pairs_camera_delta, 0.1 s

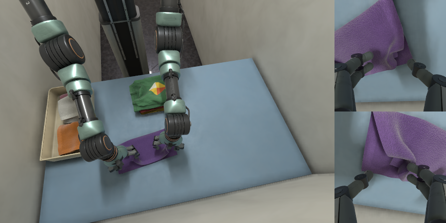R -172 213 680, 17 45 88, 76 -63 18, 63, tips 0 -41 146, 12 39 147, -12 40 146. L -1 157 705, -14 49 86, 98 21 4, 63, tips 0 41 145, 12 -39 147, -12 -40 147. Base. Camera 760, 0 -40 -92

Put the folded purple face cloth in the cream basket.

R: position x=-1 y=-2 z=-5 grip=+1 thumb thumb_x=+0 thumb_y=+0 thumb_z=+0 index index_x=+0 index_y=+2 index_z=+0 middle middle_x=+0 middle_y=+1 middle_z=+0 | L: position x=+0 y=-2 z=-4 grip=+1 thumb thumb_x=+0 thumb_y=+0 thumb_z=+0 index index_x=+0 index_y=-1 index_z=+0 middle middle_x=+0 middle_y=+0 middle_z=+0 | base forward=+0 left=+0 turn_left=+0.0
